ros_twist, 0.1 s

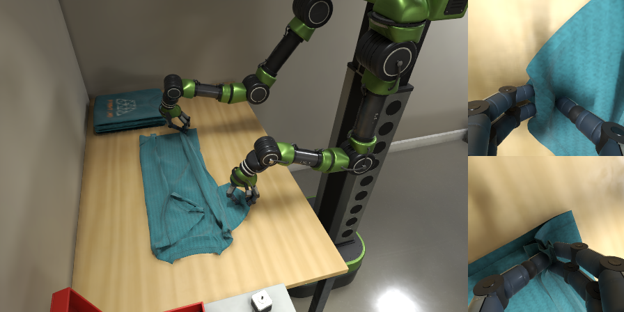R 609 -273 860, -37 -4 -93, -87 37 33, 0, tips 0 -4 143, 12 15 143, -12 9 148. L 473 192 838, 1 0 -100, 98 -19 1, 22, tips 0 20 145, 12 -21 146, -12 -17 147. Base. Camera 738 953 1716, -22 -74 -64, -96 28 1

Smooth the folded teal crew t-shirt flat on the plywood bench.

right_twist: {linear: {x: 0.000, y: 0.000, z: 0.000}, angular: {x: 0.00, y: 0.00, z: 0.00}}
right_gripper: {position: 0.000}
right_thumb: {thumb_x: 0.000, thumb_y: 0.000, thumb_z: 0.000}
right_index: {index_x: 0.000, index_y: 0.000, index_z: 0.000}
right_middle: {middle_x: 0.000, middle_y: 0.000, middle_z: 0.000}
left_twist: {linear: {x: 0.008, y: -0.001, z: 0.000}, angular: {x: 0.00, y: 0.00, z: 0.00}}
left_gripper: {position: 0.014}
left_thumb: {thumb_x: 0.000, thumb_y: -0.013, thumb_z: 0.000}
left_index: {index_x: 0.000, index_y: 0.009, index_z: -0.001}
left_middle: {middle_x: 0.000, middle_y: 0.010, middle_z: 0.000}
cmd_vel: {linear: {x: 0.000, y: 0.000}, angular: {z: 0.00}}
